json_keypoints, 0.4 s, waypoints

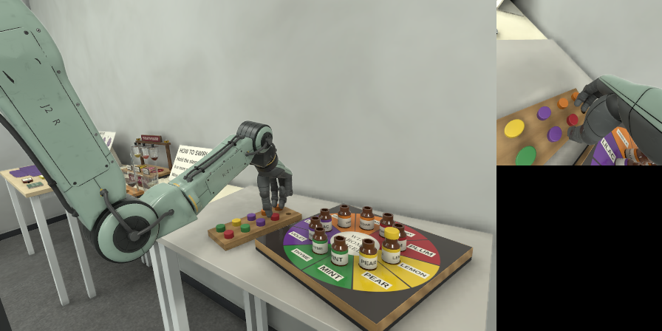R 519 334 60, 0 0 -100, 65 76 0, 48, tips 19 23 149, 31 90 150, 8 90 150, -14 49 80. Base. Camera 307 -401 384, 19 95 -24, 97 -22 -8
{"arm": {"points": [519.2, 334.2, 179.9, 497.3, 308.0, 60.0, 541.6, 359.4, 59.9], "thumb": [19.0, 22.7, 148.9], "index": [31.3, 89.7, 150.1], "middle": [7.9, 89.6, 150.1], "ring": [-13.6, 48.7, 79.5]}, "base": [0.0, 0.0, 0.000]}

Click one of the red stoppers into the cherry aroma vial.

{"arm": {"points": [519.5, 334.0, 174.0, 499.4, 310.1, 54.0, 540.1, 357.2, 54.0], "thumb": [19.0, 26.8, 148.9], "index": [30.3, 85.7, 150.1], "middle": [7.9, 85.6, 150.1], "ring": [-13.4, 48.9, 78.8]}}
